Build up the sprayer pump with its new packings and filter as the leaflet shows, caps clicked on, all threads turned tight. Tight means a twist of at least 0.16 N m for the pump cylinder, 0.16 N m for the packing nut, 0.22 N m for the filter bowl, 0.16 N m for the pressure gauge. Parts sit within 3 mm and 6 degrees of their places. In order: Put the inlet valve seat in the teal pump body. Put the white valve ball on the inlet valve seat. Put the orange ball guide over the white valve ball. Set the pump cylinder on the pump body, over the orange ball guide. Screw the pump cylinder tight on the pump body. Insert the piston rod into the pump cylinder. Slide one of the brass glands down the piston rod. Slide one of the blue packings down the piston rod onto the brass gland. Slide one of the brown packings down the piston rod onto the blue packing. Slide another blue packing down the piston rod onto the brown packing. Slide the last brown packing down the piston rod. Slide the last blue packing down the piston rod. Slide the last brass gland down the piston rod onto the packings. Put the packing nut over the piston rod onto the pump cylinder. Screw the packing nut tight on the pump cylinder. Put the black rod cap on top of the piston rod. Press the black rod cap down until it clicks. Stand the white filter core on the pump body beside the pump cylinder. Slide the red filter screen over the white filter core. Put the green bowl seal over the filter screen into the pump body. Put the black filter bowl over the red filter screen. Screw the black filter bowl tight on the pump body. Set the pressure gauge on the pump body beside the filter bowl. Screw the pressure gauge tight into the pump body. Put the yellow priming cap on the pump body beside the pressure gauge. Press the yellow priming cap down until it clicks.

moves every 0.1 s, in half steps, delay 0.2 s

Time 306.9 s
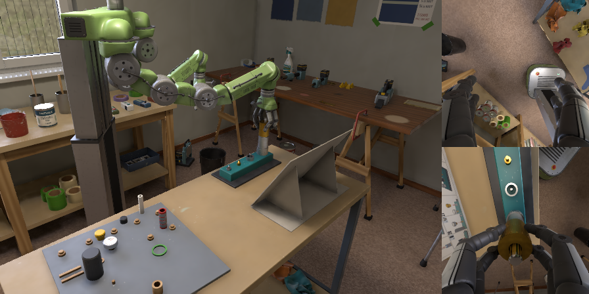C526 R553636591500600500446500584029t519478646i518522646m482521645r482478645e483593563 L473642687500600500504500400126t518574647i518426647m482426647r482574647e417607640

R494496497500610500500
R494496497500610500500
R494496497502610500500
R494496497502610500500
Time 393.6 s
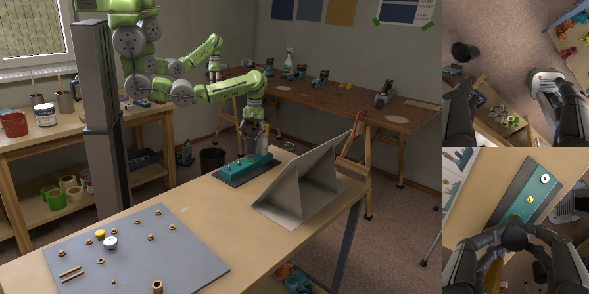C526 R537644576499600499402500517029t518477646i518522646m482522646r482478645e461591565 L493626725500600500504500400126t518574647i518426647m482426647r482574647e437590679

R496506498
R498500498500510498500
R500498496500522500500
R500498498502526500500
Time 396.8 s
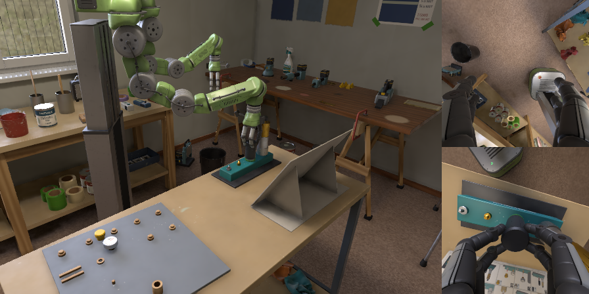C526 R537649576500600500558500582029t518477646i518522645m482522646r482478646e461601565 L493626725500600500504500400126t518574647i518426647m482426647r482574647e437590679

R496498498500572500500
R496496498500544500500
R496492498
R496490498
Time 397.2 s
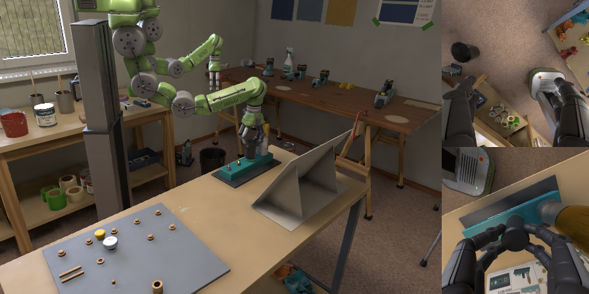C526 R537650576500600500594500533029t518477646i518522645m482522646r482478646e462603565 L493626725500600500504500400126t518574647i518426647m482426647r482574647e437590679

R496488498
hold
hold
R496494498t500507498i500489497m500489497r500510497
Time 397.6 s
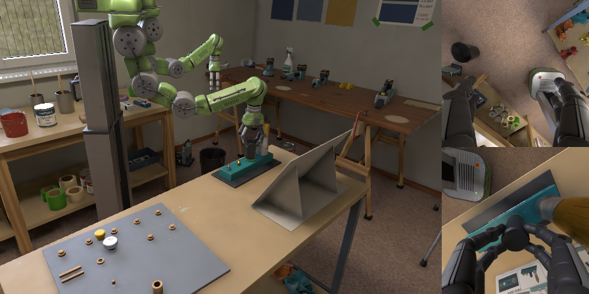C526 R537649576499600500597501526029t518477646i518522646m482523646r482479646e462603565 L493626725500600500504500400126t518574647i518426647m482426647r482574647e437590679

R496500498500498498500t500499500i500499500m500499500r500500501
Ri500501500m500501500r500499500
R498500498500492500500t500498500i500501500m500501500r500499500
R498500498500466500500t500498500i500501500m500501500r500498500
R498500498500438500500t500497500i500502500m500502500r500497500
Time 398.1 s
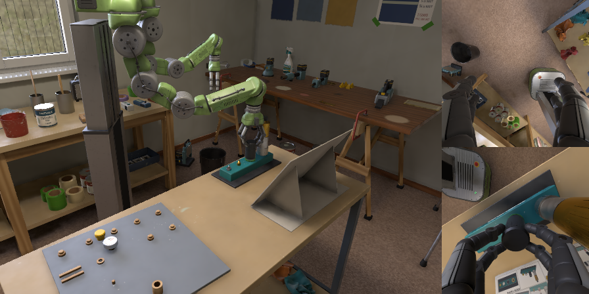C526 R537649576500600500596500527032t518476646i518524646m482525646r482477646e461603565 L493626725500600500504500400126t518574647i518426647m482426647r482574647e437590679

R498500500500414500500t500496500i500505500m500505500r500494500
R498498500500398500500t500496500i500505500
R496498498500392500500i500504500r500496500
R496498498500392500500i500501500
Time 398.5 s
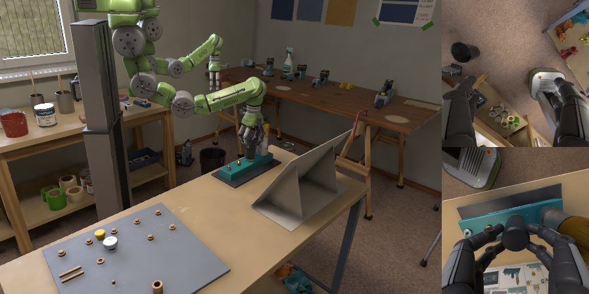C526 R537650576500600500579500562038t518473646i518527646m482527646r482474646e461602565 L493626725500600500504500400126t518574647i518426647m482426647r482574647e437590679

R498498498500392500500m500501500
R500498498500390500500
R498498498500390500500
R498500498500392500500
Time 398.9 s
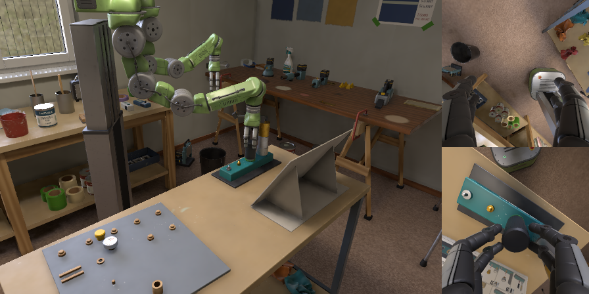C526 R536649576500600500512500599044t518470646i518530646m482530646r482470646e461600565 L493626725500600500504500400126t518574647i518426647m482426647r482574647e437590679

R498498500500392500500
R498498500500392500500
R496498498500390500500
R496498498500390500500
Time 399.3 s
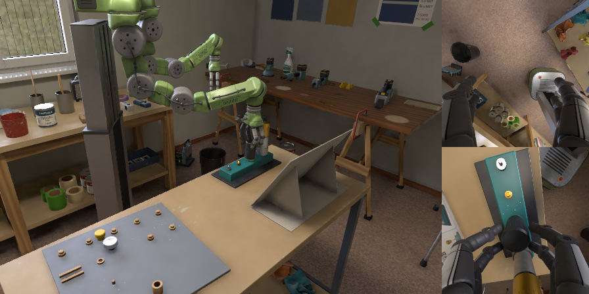C526 R537650576500600500438500578044t518470646i518530646m482530646r482470646e461598565 L493626725500600500504500400126t518574647i518426647m482426647r482574647e437590679

R498498498500392500500
R498498500500392500500
R498498498500390500500
R498498498500390500500
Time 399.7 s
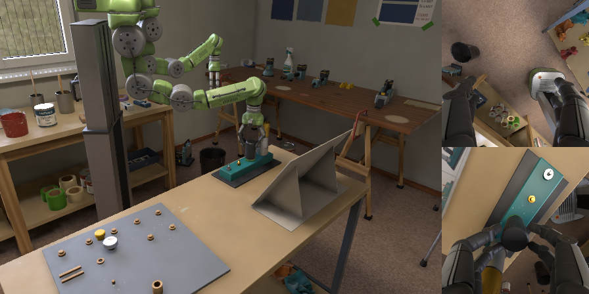C526 R537649576500600500402500520044t518470646i518530646m482530646r482470646e461595565 L493626725500600500504500400126t518574647i518426647m482426647r482574647e437590679

R498498498500392500500
R498498500502394500500r500499500
R498498500502404500500
R498500498500422498500
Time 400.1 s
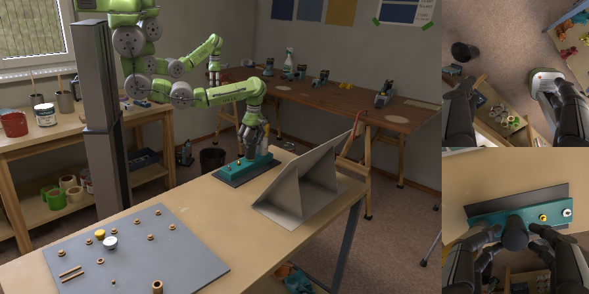C526 R537649576500600499423499437044t518470646i518530646m482530646r482470646e460592565 L493626725500600500504500400126t518574647i518426647m482426647r482574647e437590679

R498498500500452498500t500498501
Rt500498501e504478502
R498498500
hold
